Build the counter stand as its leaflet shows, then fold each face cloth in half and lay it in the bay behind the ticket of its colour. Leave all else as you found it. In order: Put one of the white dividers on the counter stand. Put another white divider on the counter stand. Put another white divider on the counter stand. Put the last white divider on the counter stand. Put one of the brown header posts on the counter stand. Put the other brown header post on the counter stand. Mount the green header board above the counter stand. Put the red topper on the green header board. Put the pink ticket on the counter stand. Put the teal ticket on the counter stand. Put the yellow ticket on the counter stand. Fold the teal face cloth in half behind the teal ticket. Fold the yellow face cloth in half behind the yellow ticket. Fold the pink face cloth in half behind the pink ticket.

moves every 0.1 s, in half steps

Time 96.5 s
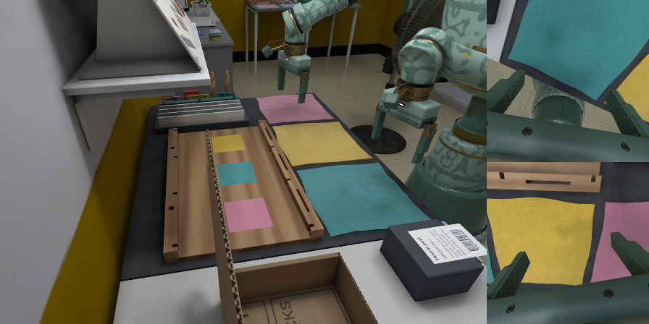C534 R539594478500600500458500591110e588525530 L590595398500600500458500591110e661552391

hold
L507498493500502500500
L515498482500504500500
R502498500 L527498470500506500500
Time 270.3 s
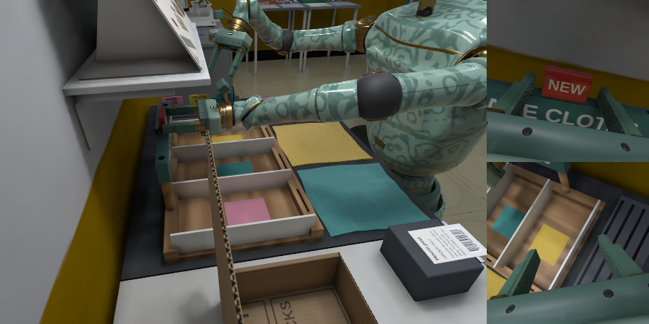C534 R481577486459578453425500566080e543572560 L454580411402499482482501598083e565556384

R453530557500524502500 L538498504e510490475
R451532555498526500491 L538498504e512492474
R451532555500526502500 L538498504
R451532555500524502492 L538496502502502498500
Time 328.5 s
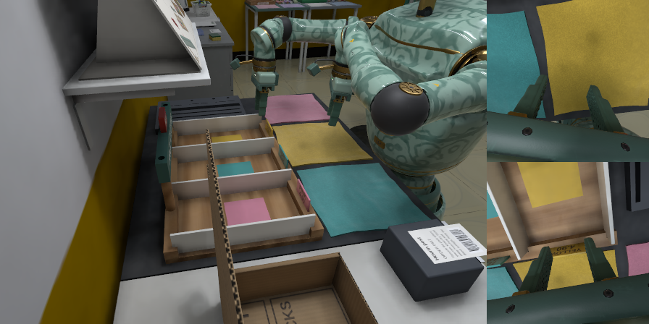C534 R514603468494599492486507599047e536556543 L564599446492600502517499599051e571557372

R500496502507526495500 L504510551499496492500e474504553
R499496504507526495500 L502508551499496494500e478506551
R499494504507524493500 L503508547499496494500e480502550
R500494502507522493500 L503508543499496494500e485502544
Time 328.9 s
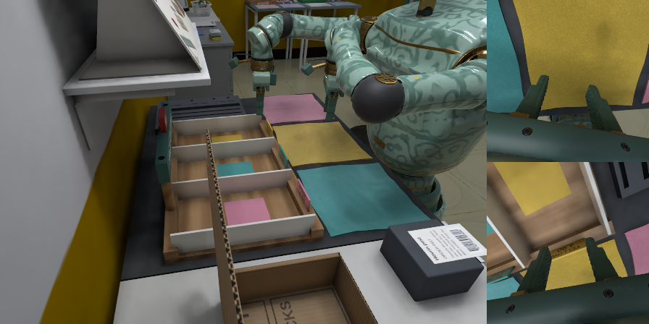C534 R514602469498600498505502600047e536552540 L565601457498600501514500599051e565557384

R500498500505516495500 L501508533499498496500e489502535
R500496502504512499503 L501504522500498498500e494502527
L502502512
R500498500500502500500 L501500504
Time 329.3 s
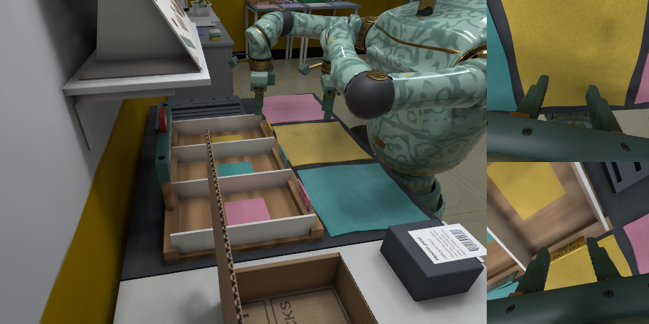C534 R513602469499600501513499599050e535550538 L565602461500600500512500599051e564557390

L502500500500500500500
hold
hold
hold
B499503503
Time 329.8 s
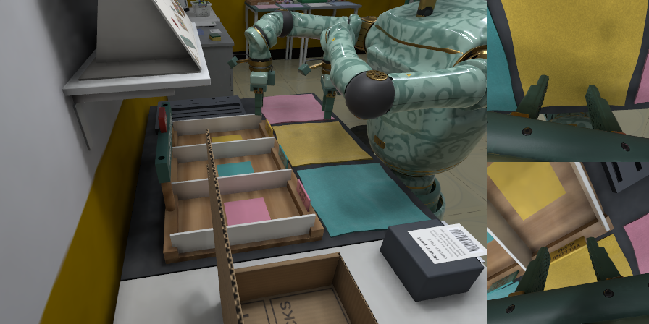C534 R513602469500600500513500599050e535550538 L565602461500600500512500599051e564557390

B497512511
B493523523
B489533534
B487542542
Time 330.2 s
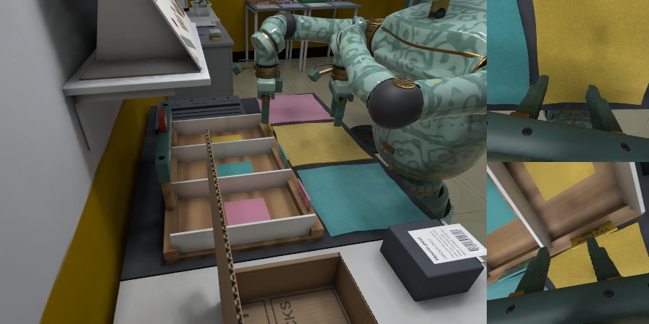C534 R519602451500600500506500600050e537550521 L571602446500600500505500600051e575557375

B485547547
B484548549
B484547547
B486543542
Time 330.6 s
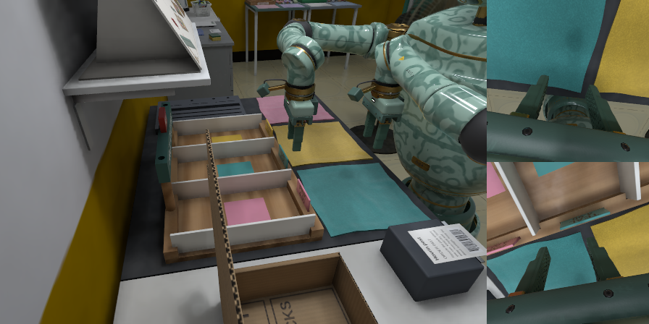C534 R536602413500600500492500600050e543550485 L588602416500600500491500600051e602557346

B489535534
B493524524
B496512512
hold
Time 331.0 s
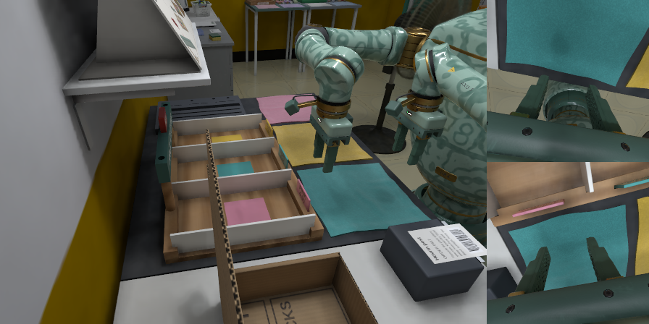C534 R547602394499600501484499599050e549550466 L599602401500600501483499599051e618558333

hold
hold
hold
hold
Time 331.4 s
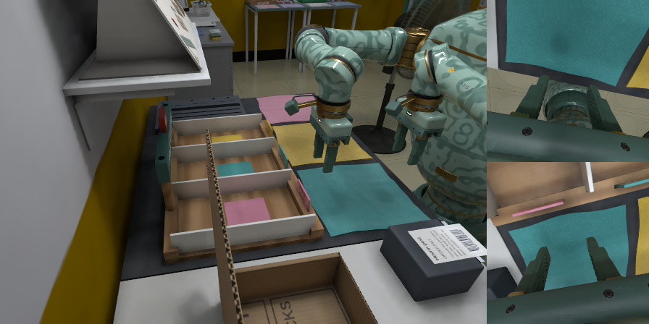C534 R547602394500600500484500599050e549550466 L599602401500600500483500599051e618558333

L500498502
hold
hold
R502510500 L502510500
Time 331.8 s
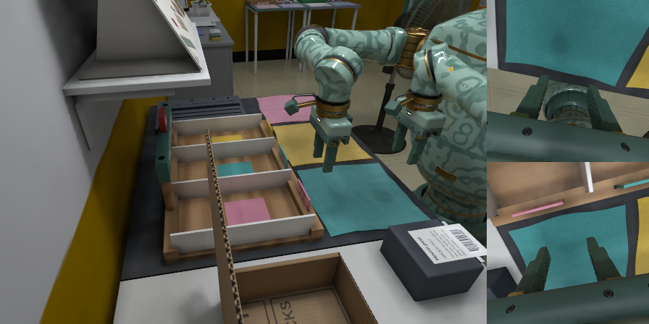C534 R547602394500600500484500599050e549550467 L598602401500600500483500599051e618557333

R502522500 L502522500
R502536498 L502536498
R502548498 L502546498
R502556498500498500500 L504556499e506554499
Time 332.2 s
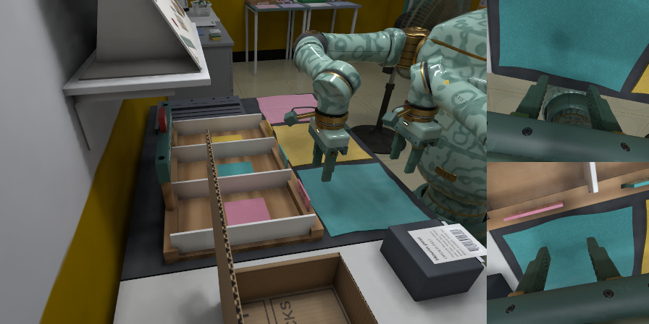C534 R547610394500600501484499599050e548555466 L599610401500600500483500599051e618563332

R502558498 L504558499e508558499
R504556499 L504556499e510552500
R504552499498500500500 L502550498e510546500
R502540498 L502538500
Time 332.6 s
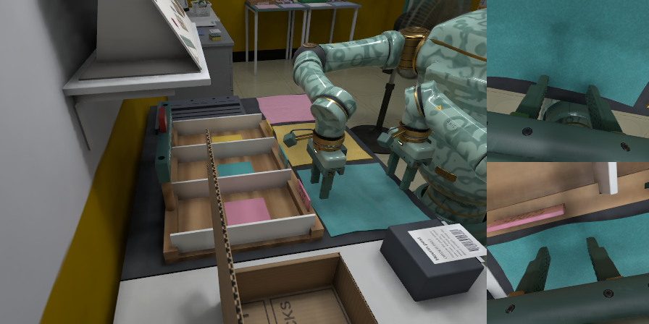C534 R548623394500600500483500599050e548563466 L599622401500600500483500599051e620575332

R500526498 L502528500
R502512500500498500500 L502514500
hold
L502498500
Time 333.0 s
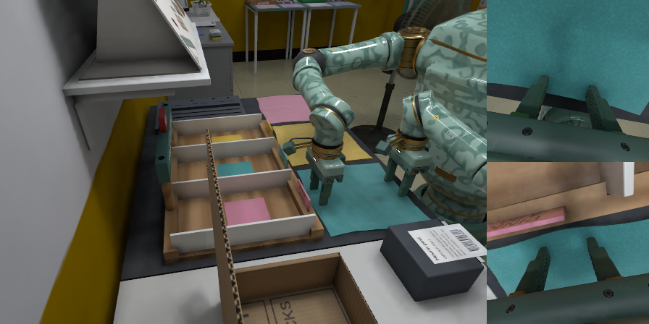C534 R548626394500600500482500598050e549566466 L599626401500600500483500599051e621578332

hold
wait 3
R500502500 L500502500
R500504500
R502504500 L502504500500498500500
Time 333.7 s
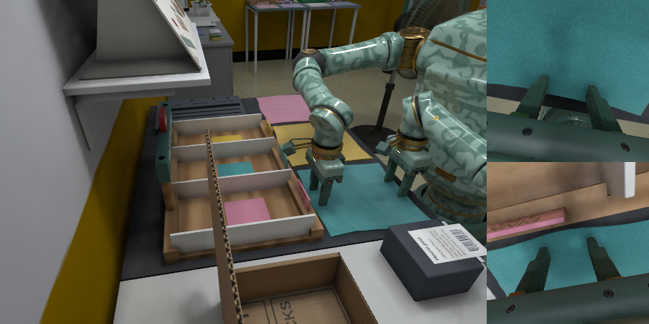C534 R547627394500600500483500598050e549566466 L599627400500600500483500599051e621579332

R502504500 L502504500
R502506500 L502504500
R502506500 L500504500
R502504500500500500497 L500504500500500500497
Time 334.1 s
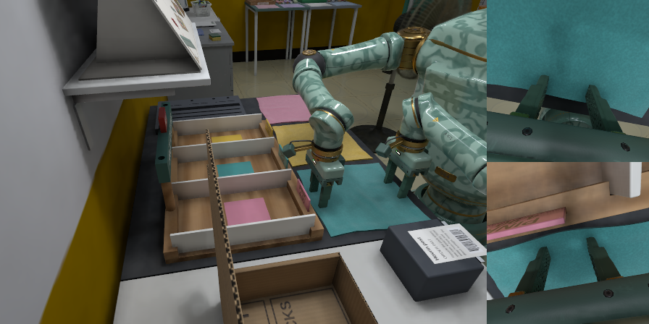C534 R548628394500600500483500598050e549567466 L599628400500600500483500598051e621580332

R502504500500500500509 L502504502500500500508
R500504500 L502504500
L500504500
hold
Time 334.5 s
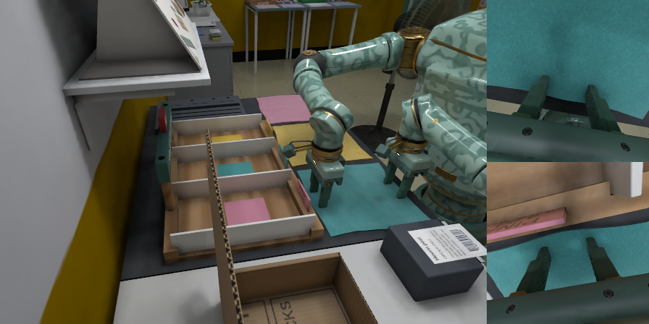C534 R548628394500600500483500598049e549567465 L599628400500600500483500598049e621580332

R500506500500500500496 L502504500500500500495
hold
R500504502
hold
R500504500500500500494 L502504500500500500494
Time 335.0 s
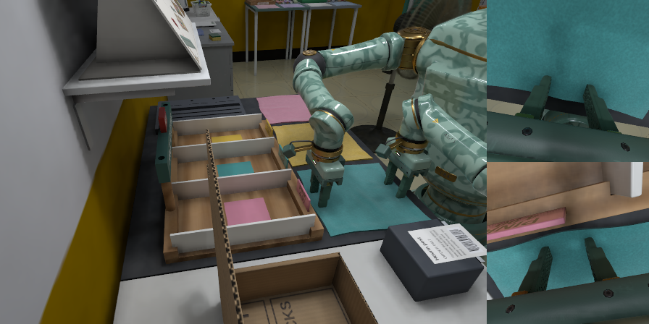C534 R548628394500600500483500598045e549567466 L599628400500600500482500598044e622580332

hold
R500504500500500500494 L500504500500500500495
hold
R500504502500500500494 L502504500500500500494
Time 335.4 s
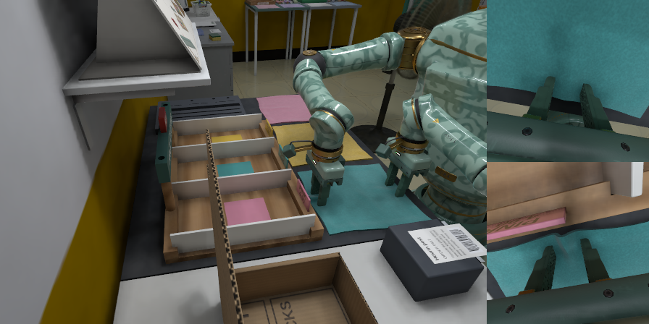C534 R548628393500600500483500598035e549567465 L599628401500600500482500598035e622580332

hold
R500506500500500500495 L502504500500500498494
hold
R500504500500500500494 L500504500500500500494
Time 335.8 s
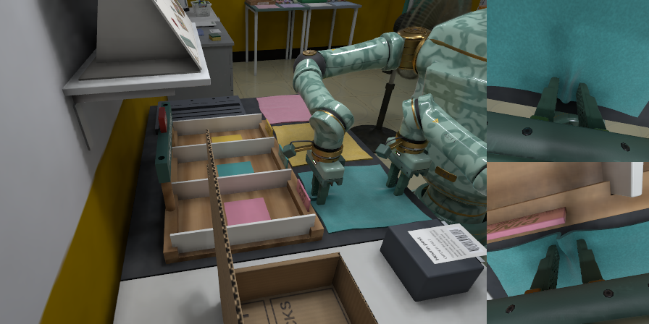C534 R548629394500600500483500598025e549567465 L599628401500600500482500598025e622580332

hold
R500504502500500500494 L502504500500500500495
hold
R500506500500500500495 L502504500500502500494
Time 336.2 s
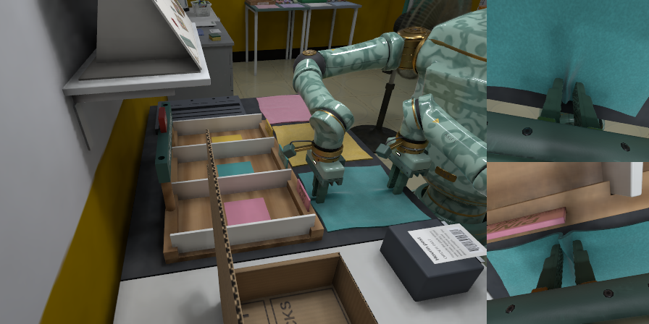C534 R548628394500600500483500598015e549567466 L599628401499600500482500598015e622580332

hold
R500504500500500500496 L500504500500500498497
hold
hold
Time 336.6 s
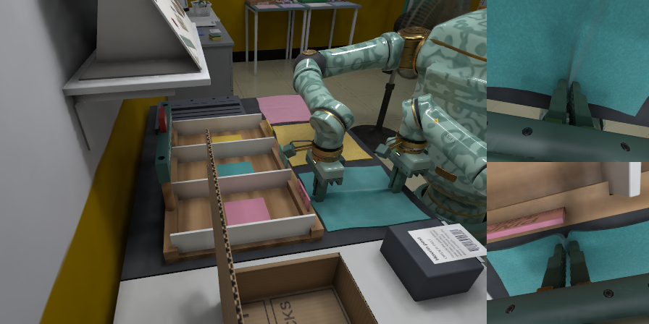C534 R548628394499600500483500598007e549567466 L599628401500600500483500599005e622580332

hold
hold
hold
hold
L500506500
R500506500
L500504500
hold
hold
R500504500
hold
hold
hold
R500506500
hold
hold
hold
hold
hold
hold
R500504500
hold
hold
R500506500
hold
hold
hold
hold
hold
hold
R500504500
hold
hold
R500506500
hold
hold
hold
hold
hold
hold
hold
R500504500
hold
R500506500
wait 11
R500498500 L500498500
R500490500500500498500 L500490500
R500480500 L502480500
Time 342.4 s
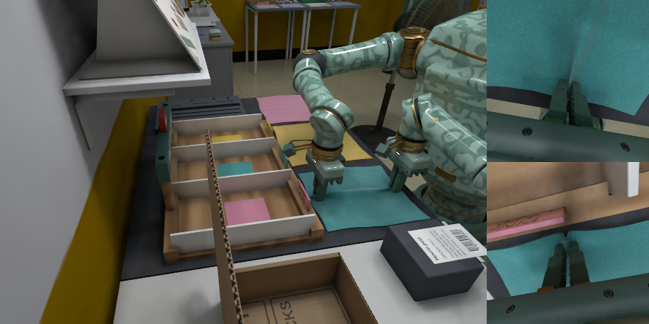C534 R547627394500600500483500598006e549566466 L599627400500600500483500599005e621579332

R502472500 L502470500
R502466500 L502466500
R500464500 L500464500
R500462500 L500462500
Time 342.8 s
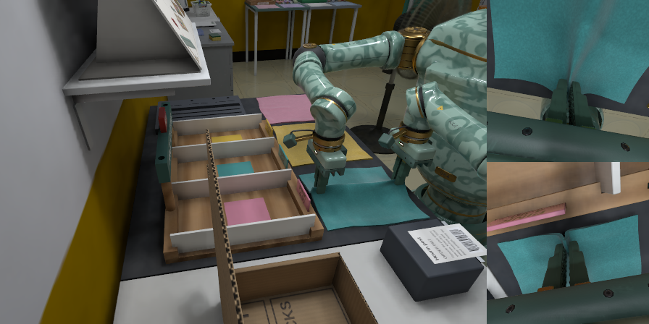C534 R548621394500600500483500598006e548562466 L599620400500600500483500599005e620572332

R500462500500502502500 L500462502498500502500e494472501
R500462500499502508500 L500464502497500506500
R500464500498500510500 L498464500499500506500
R500464500498498510500 L498462500499500506500
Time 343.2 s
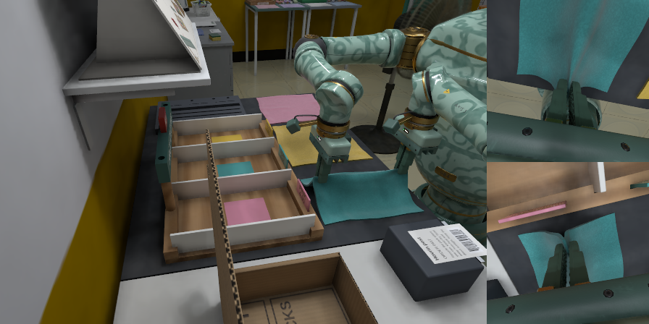C534 R547612394496600499483500599006e548556466 L599612401497600499483500599005e619565332

R498464500498500510500 L498462500499500508500
R498462500498500512500 L498462500499500508500
R500464500498500510500 L498466500499498506500
R502480500499500506500 L500480502
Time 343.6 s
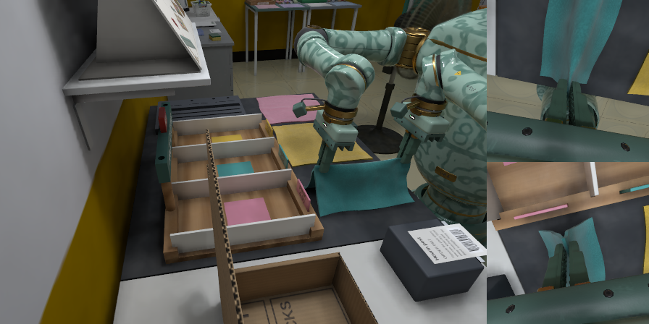C534 R547604393488599498483500599006e549550467 L598604400491600499482500598005e618557331

R500494500 L502494502500500502500
hold
hold
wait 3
L500500498
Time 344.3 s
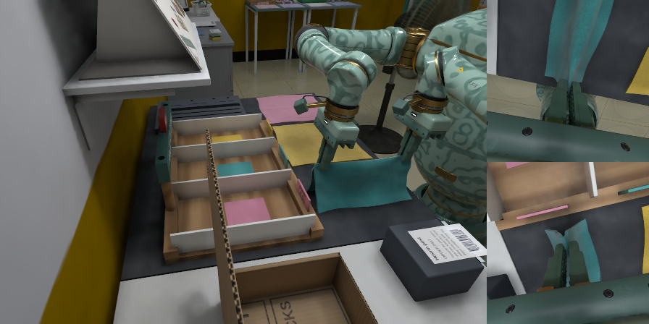C534 R547604393487599498483500599006e549550467 L598603401490600498482500598005e618557332

Le500508500
hold
hold
hold
hold
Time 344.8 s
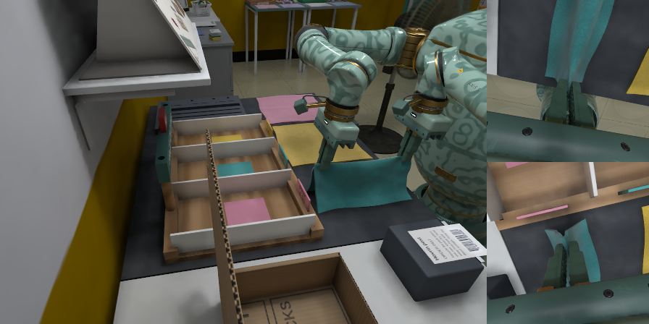C534 R547604393487599498483500599006e549550467 L598603400490600498482500598005e618558331

R500484500499500506500 L500482500499500504500
R496466499498500512500 L496466501499500508500
R494458499498500514500 L494460501497500508500
R492460497498500512500 L492460499497500508500
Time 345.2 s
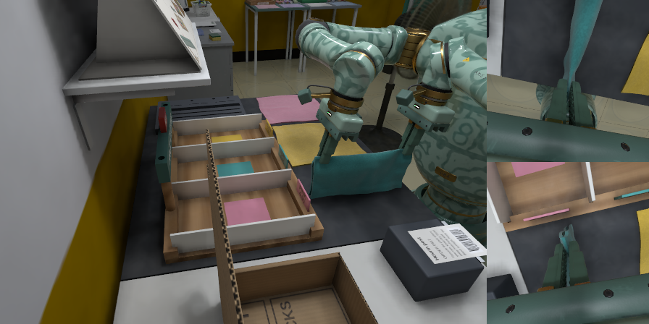C534 R546598393480598497483500599006e549546467 L597597400486599497482500598005e618552332

R490462497498500512500 L488460498498500510500e501476504
R488460496498500514500 L488462498499500508500e502480502
R486462496498500514500 L488466500499500508500
R484466496498500514500 L484468500498500510500
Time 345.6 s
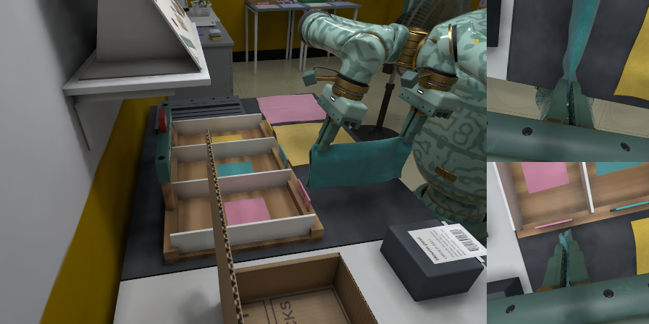C534 R543589392471595495483500599006e550540466 L595589400480598496482500598005e619546332

R482470497498500514500 L482470499498500510500
R480474497496500514500 L480474497498500510500
R475476494496500514500e500500500 L474476496498500510500
R471476493498500516500e500500498 L468478495498500510500
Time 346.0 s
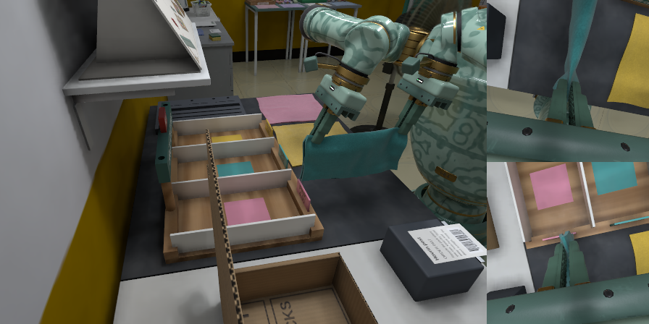C534 R538583391461592493483500599006e551538467 L590583399473596495482500598005e619543333

R466482495498500514500e500500498 L468482495499500508500
R468484495498500512500e500502500 L470484495499500508500
R474488496498500510500 L474488498
R483492495499500508500 L482494499499500504500
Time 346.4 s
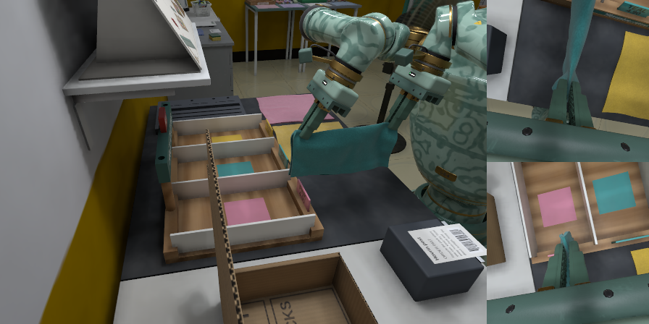C534 R532580390453588492483500599006e551538466 L583580398468595494483500598005e619543334

R490496497 L490496498499500504500
R498498500
hold
hold
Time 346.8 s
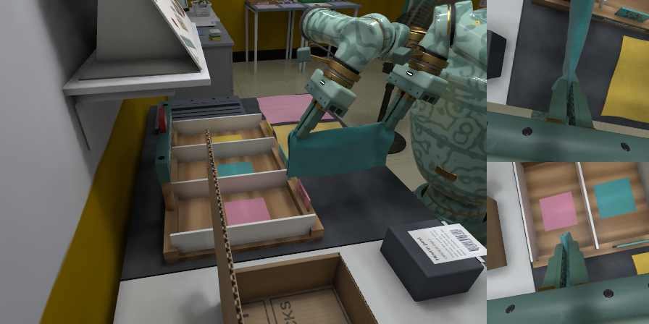C534 R530580390451587492483500599006e551538466 L581579398466594494483500598005e619543334

hold
hold
hold
hold
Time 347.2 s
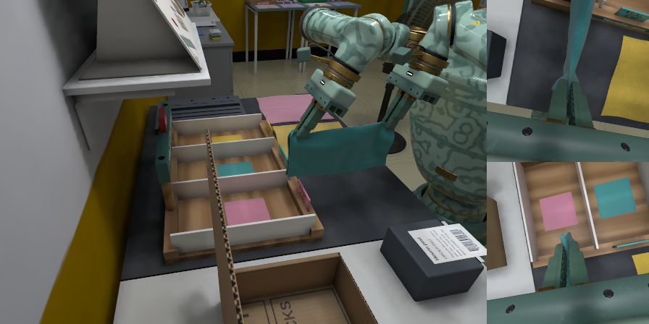C534 R530580390451587492483500599006e551538466 L581580398466594494483500598005e619543334

hold
hold
hold
hold
hold
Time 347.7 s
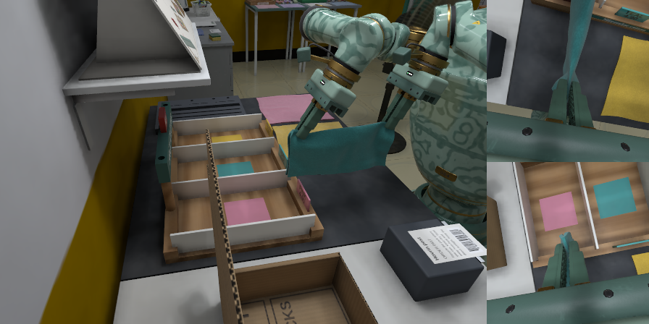C534 R530580390451587492483500599006e551538466 L581580398466594494483500598005e619543334

hold
B503495500
B507487501
B511481502
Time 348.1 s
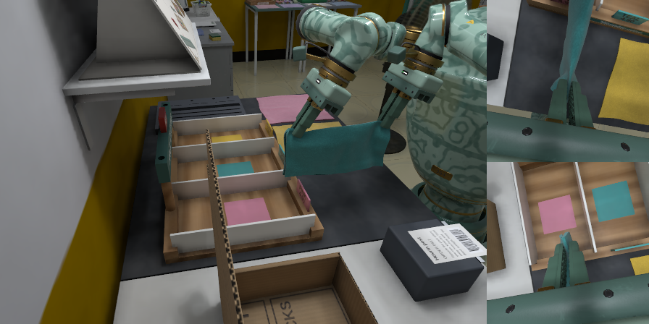C534 R527580391451587492483500599006e548538467 L578579400466594494482500598005e616543335

B514476502
B516472502
B517470502
B517471502
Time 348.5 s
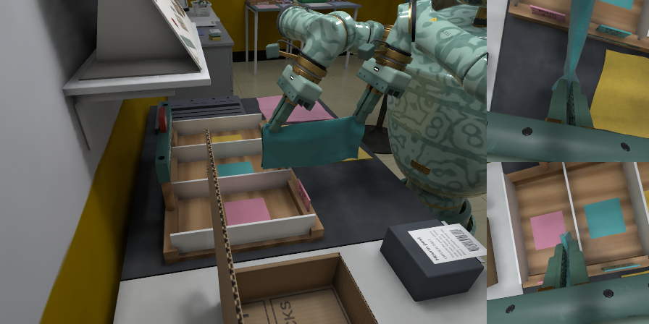C534 R515580398452587491482500598006e536538473 L566580407466594494482500598005e605543342

B515474502
B512478502
B509484502
B505491501
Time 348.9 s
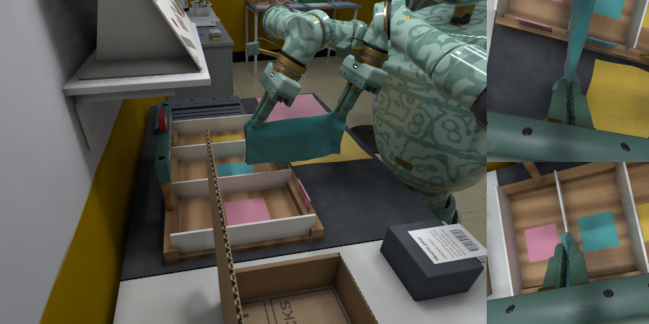C534 R506580402452587491482500598006e527538478 L557580411467594494481500598005e596543347

hold
hold
hold
hold
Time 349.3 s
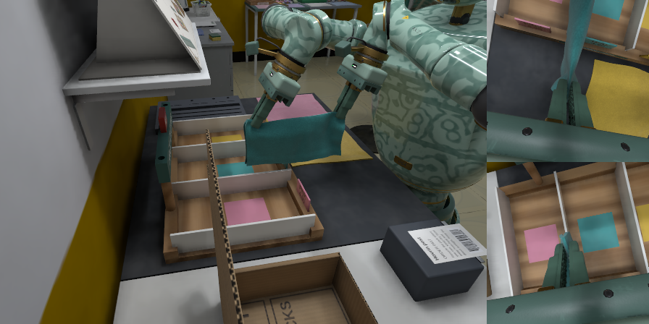C534 R506580402452587491482500598006e526538479 L557580411466594494481500598005e596543347

hold
hold
hold
hold
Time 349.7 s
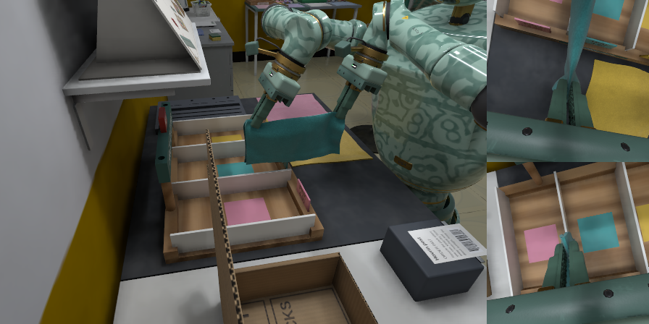C534 R506580402452587491482500598006e526538479 L557580411466594494481500598005e596543347

hold
hold
hold
hold
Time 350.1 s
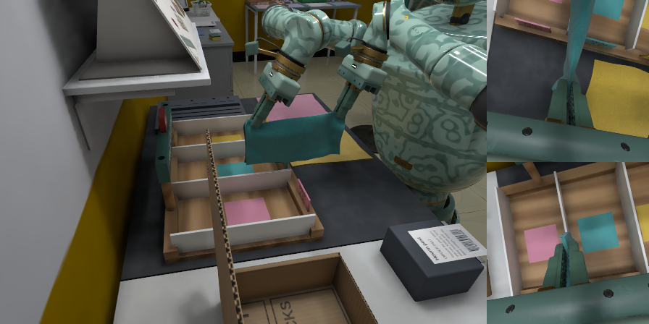C534 R506580402452587491482500598006e526538479 L557580411466594494481500598005e596543347

hold
hold
hold
hold
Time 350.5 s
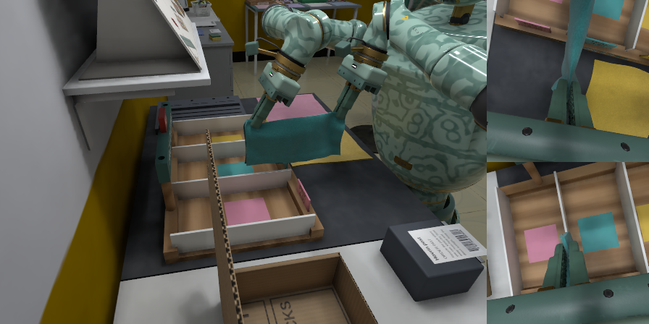C534 R506580402452587491482500598006e526538479 L557580411466594494481500598005e596543347

hold
hold
hold
hold
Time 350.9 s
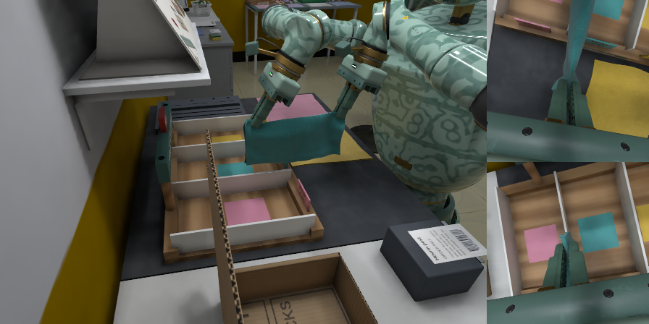C534 R506580402452587491482500598006e526538479 L557580411466594494481500598005e596543347

hold
hold
hold
hold
hold
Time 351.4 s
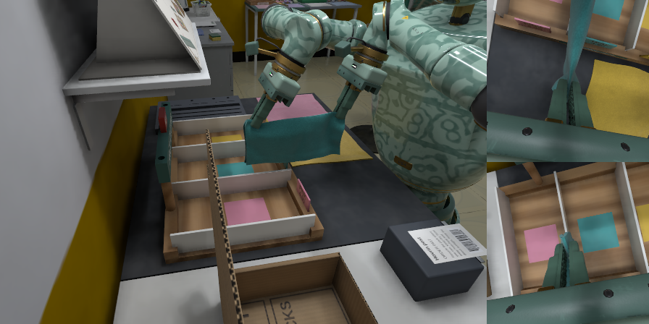C534 R506580402452587491482500598006e526538479 L557580411466594494481500598005e596543347

R494498501500500502500 L494498499500500502500
R488498500499500506500 L488498500499500504500
R478500499499500508500 L480500499499500506500
R472500500498500510500 L472500498499500506500
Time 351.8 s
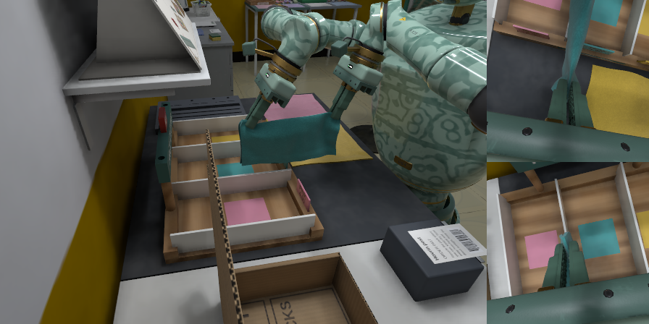C534 R503580402448585491482500598006e526539479 L554580411464593493481500598005e595544348

R468500499496500512500 L468500497499500508500
R466500499496500514500 L466500497498502510500
R466500499498500514500 L466500497498502510500
R466500497498500514500 L466500497499500508500e490526511
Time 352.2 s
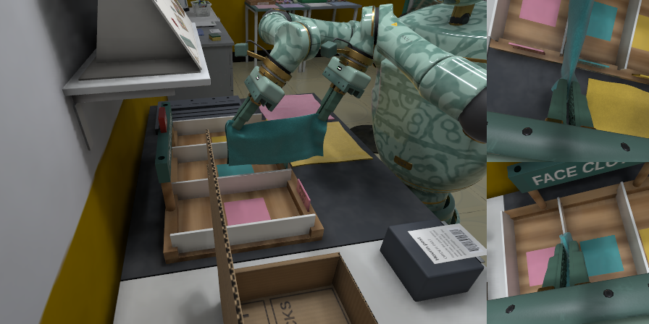C534 R495580402440579489482500598006e525542480 L546580410458590493482500598005e594548349

R466502497498500514500 L466500499499500508500e490526511
R466502497496500512500 L466500499497502510500
R466502497496500512500 L466500497497502510500
R466502497498500512500 L466502495498500510500
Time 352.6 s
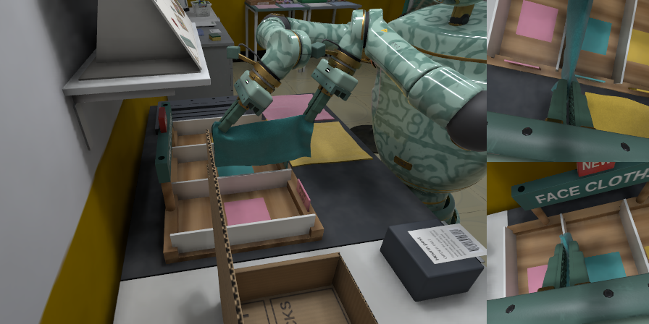C534 R487581401433574488482500598006e524545480 L538580410453588491483500598005e592552351

R466504497498502510500 L466502495499500508500
R466504497499500508500 L464502497499500506500
R464504497499500506500 L464504497499500506500
R464506497497500506500 L464506497499500506500
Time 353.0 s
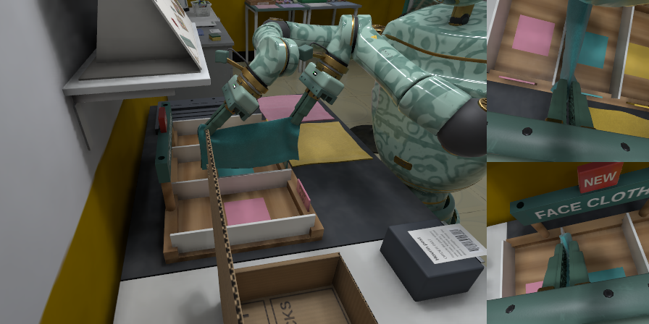C534 R479582400430570488483500599006e524548479 L529582408449585491483500598005e591557353

R466506495497500506500 L466508497499500506500e494530513
R468506497499500506500 L468508497499500506500
R472510498 L474510496499500506500
R478512497 L479512495
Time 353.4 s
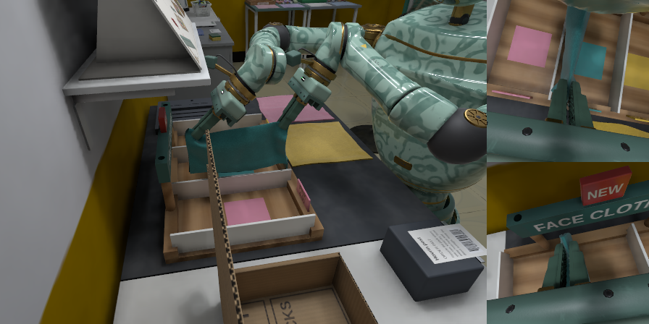C534 R472585399428568488483500599006e524551477 L523584407446584490482500598005e590562356

R483516495 L483518495500500500500
R484522496501498496500 L486524498501500496500
R490528498501500492500 L490528498501500494500
R492530499501500492500 L492530499503500494500
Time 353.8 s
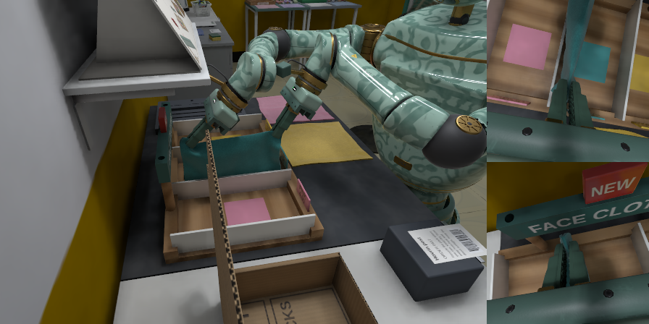C534 R469590399431571488483500599006e524553476 L519590407449586491482500598005e589565358

R496524499501500494500 L496524499503500496500
R498516500499500496500 L500516500500500498500
R500506500 L502506502
R500500500500500500500
